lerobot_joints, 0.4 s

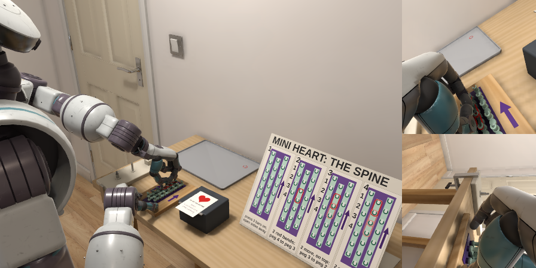R joints 25 14 -50 127 13 -53 -62, 462 191 29, 76 21 -62, -21 98 7, 43, tips 13 15 151, 21 103 153, 8 55 93. L joints 79 65 -84 131 22 -72 88, 577 227 47, 6 -4 -100, -99 -15 -5, 0, tips 24 -49 133, 28 -63 135, 9 -56 79. Torso joints 476. Camera 19 -893 832, 48 76 -44, 83 -55 -5
{"right_j1.pos": 25.3, "right_j2.pos": 14.4, "right_j3.pos": -50.5, "right_j4.pos": 126.8, "right_j5.pos": 12.9, "right_j6.pos": -53.2, "right_j7.pos": -62.4, "right_grip.pos": 36, "right_thumb_x.pos": 12.9, "right_thumb_y.pos": 15.1, "right_thumb_z.pos": 151.2, "right_index_x.pos": 21.4, "right_index_y.pos": 102.9, "right_index_z.pos": 153.4, "right_middle_x.pos": 8.3, "right_middle_y.pos": 54.5, "right_middle_z.pos": 93.2, "left_j1.pos": 78.9, "left_j2.pos": 65.0, "left_j3.pos": -84.4, "left_j4.pos": 131.3, "left_j5.pos": 21.8, "left_j6.pos": -71.8, "left_j7.pos": 87.6, "left_grip.pos": 0, "left_thumb_x.pos": 24.0, "left_thumb_y.pos": -49.4, "left_thumb_z.pos": 133.3, "left_index_x.pos": 28.0, "left_index_y.pos": -63.3, "left_index_z.pos": 135.1, "left_middle_x.pos": 8.9, "left_middle_y.pos": -56.3, "left_middle_z.pos": 78.6, "t1.pos": 475.5}

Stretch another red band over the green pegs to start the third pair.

{"right_j1.pos": 25.7, "right_j2.pos": 14.2, "right_j3.pos": -50.6, "right_j4.pos": 125.5, "right_j5.pos": 13.0, "right_j6.pos": -54.2, "right_j7.pos": -62.4, "right_grip.pos": 35, "right_thumb_x.pos": 23.9, "right_thumb_y.pos": 14.5, "right_thumb_z.pos": 152.2, "right_index_x.pos": 26.4, "right_index_y.pos": 98.9, "right_index_z.pos": 153.9, "right_middle_x.pos": 8.7, "right_middle_y.pos": 54.5, "right_middle_z.pos": 93.2, "left_j1.pos": 80.2, "left_j2.pos": 64.5, "left_j3.pos": -85.2, "left_j4.pos": 132.5, "left_j5.pos": 22.1, "left_j6.pos": -73.2, "left_j7.pos": 88.4, "left_grip.pos": 0, "left_thumb_x.pos": 25.9, "left_thumb_y.pos": -58.9, "left_thumb_z.pos": 128.9, "left_index_x.pos": 30.0, "left_index_y.pos": -53.8, "left_index_z.pos": 129.6, "left_middle_x.pos": 8.9, "left_middle_y.pos": -56.3, "left_middle_z.pos": 77.6, "t1.pos": 474.2}
